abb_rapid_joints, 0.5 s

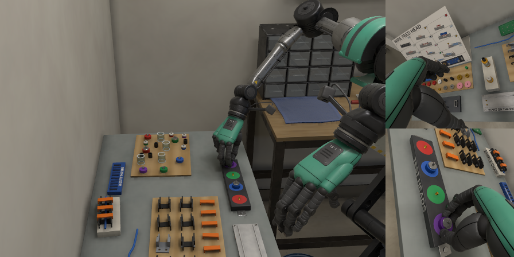R joints 61 103 -93 114 -73 20 144, 353 -415 32, 0 0 -100, 88 48 0, 17, tips 14 31 124, 24 63 125, 6 62 125, -10 43 56, -22 42 51. L joints 66 34 -32 101 42 -103 34, 564 191 321, 0 0 -100, -100 0 0, 96, tips 15 12 123, 21 -106 124, 4 -106 125, -13 -107 122, -28 -104 102. Torso joints 283. Base. Camera 1029 693 827, -39 -79 -47, -90 44 0
T_ROB_R: MoveAbsJ [61.1,102.6,-92.8,114.0,-73.4,20.0,144.1], vmax, fine, tool0;
T_ROB_R: g_MoveTo 16.9;
T_ROB_R: Set_thumb [14.4,30.8,123.9];
T_ROB_R: Set_index [24.2,63.3,125.0];
T_ROB_R: Set_middle [5.9,62.1,125.1];
T_ROB_R: Set_ring [-10.1,42.6,55.9];
T_ROB_R: Set_little [-22.0,42.0,51.1];
T_ROB_L: MoveAbsJ [66.4,33.9,-32.2,101.1,42.0,-103.0,33.8], vmax, fine, tool0;
T_ROB_L: g_MoveTo 96.0;
T_ROB_L: Set_thumb [15.1,12.0,123.1];
T_ROB_L: Set_index [21.1,-105.7,124.2];
T_ROB_L: Set_middle [4.0,-106.2,125.3];
T_ROB_L: Set_ring [-12.5,-106.9,121.5];
T_ROB_L: Set_little [-28.1,-104.4,102.2];
Set_torso [283.1];
Set_base [0.0,0.0,0.0];

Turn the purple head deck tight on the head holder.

T_ROB_R: MoveAbsJ [62.4,102.6,-93.7,113.5,-68.9,21.1,138.0], vmax, fine, tool0;
T_ROB_R: g_MoveTo 19.0;
T_ROB_R: Set_thumb [14.5,29.4,124.0];
T_ROB_R: Set_index [23.9,64.7,125.1];
T_ROB_R: Set_middle [5.9,63.5,125.2];
T_ROB_R: Set_ring [-10.5,42.1,56.2];
T_ROB_R: Set_little [-21.6,42.1,51.3];
T_ROB_L: MoveAbsJ [66.4,33.9,-32.1,101.2,42.0,-103.0,33.8], vmax, fine, tool0;
Set_base [0.1,0.0,0.0];
